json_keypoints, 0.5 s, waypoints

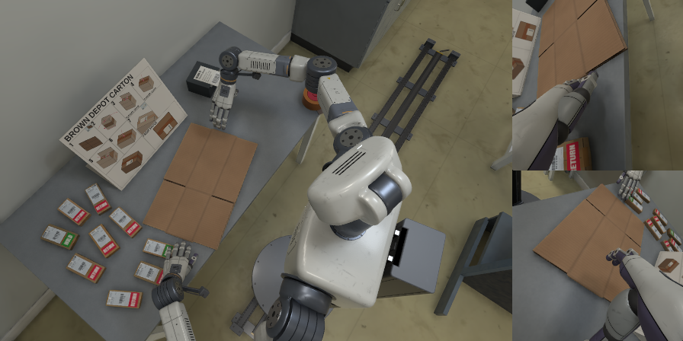R 537 -406 117, 1 -12 -99, -8 99 -12, 96, tips 15 -36 106, 21 130 107, 4 130 108, -13 130 105, -30 123 86. L 431 221 12, 7 17 -98, -34 93 13, 28, tips 55 -104 74, 26 -140 101, 5 -153 102, -17 -144 98, -40 -123 85. Base. Camera 174 244 1227, 13 -37 -92, -92 -40 3
{"right": {"points": [535.7, -390.7, 236.0, 541.6, -463.0, 124.2, 532.4, -348.2, 109.8], "thumb": [14.7, -36.3, 106.1], "index": [21.3, 129.9, 107.3], "middle": [4.2, 130.2, 107.9], "ring": [-12.5, 130.4, 104.8], "little": [-30.2, 123.2, 85.7]}, "left": {"points": [423.1, 201.5, 129.7, 422.8, 243.7, 14.9, 439.2, 199.2, 8.4], "thumb": [55.3, -103.9, 74.1], "index": [26.2, -140.1, 101.2], "middle": [4.5, -153.5, 101.7], "ring": [-17.5, -144.3, 98.0], "little": [-40.0, -123.0, 84.8]}, "base": [0.0, 0.0, 0.000]}

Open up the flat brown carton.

{"right": {"points": [536.1, -390.5, 235.8, 541.9, -462.8, 123.9, 532.8, -348.0, 109.4], "thumb": [14.6, -36.4, 106.6], "index": [21.3, 130.1, 107.2], "middle": [4.2, 130.4, 107.8], "ring": [-12.5, 130.5, 104.7], "little": [-30.9, 125.0, 83.1]}, "left": {"points": [422.2, 200.2, 116.3, 421.9, 243.0, 1.7, 438.4, 198.6, -5.0], "thumb": [55.6, -103.8, 74.6], "index": [27.0, -143.1, 97.3], "middle": [4.5, -153.7, 101.8], "ring": [-17.4, -144.5, 97.8], "little": [-40.2, -123.0, 85.3]}, "base": [-0.1, -0.1, 0.000]}
